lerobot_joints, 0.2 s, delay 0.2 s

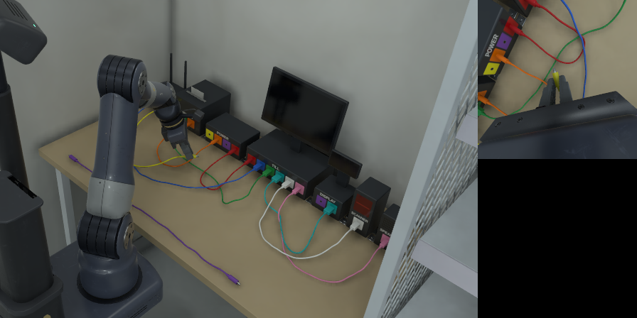R joints -29 29 93 -26 54 87, 489 148 878, 28 -25 -93, -68 -73 0, 10. Torso joints 401. Base. Camera -528 -834 1969, 62 48 -61, 66 -75 8
{"j1.pos": -29.0, "j2.pos": 29.0, "j3.pos": 92.9, "j4.pos": -26.1, "j5.pos": 53.7, "j6.pos": 86.7, "grip.pos": 10, "t1.pos": 400.6, "forward.pos": 0.0, "left.pos": 0.0, "turn_left.pos": 0.0}

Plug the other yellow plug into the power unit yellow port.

{"j1.pos": -27.0, "j2.pos": 35.5, "j3.pos": 83.5, "j4.pos": -18.5, "j5.pos": 44.1, "j6.pos": 48.2, "grip.pos": 0, "t1.pos": 400.6, "forward.pos": 0.2, "left.pos": 0.1, "turn_left.pos": 0.0}
